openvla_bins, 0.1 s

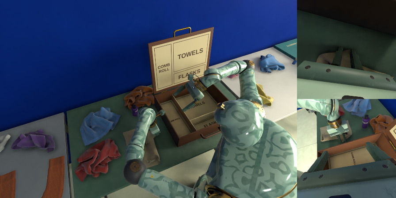R 175 13 938, -71 61 36, -29 -71 64, 110. L 47 199 1031, 27 55 79, 38 69 -62, 23. Base. Camera 924, -5 -66 -75

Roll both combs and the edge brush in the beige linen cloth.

128 128 128 128 128 128 255 128 128 128 128 128 128 46 128 128 128
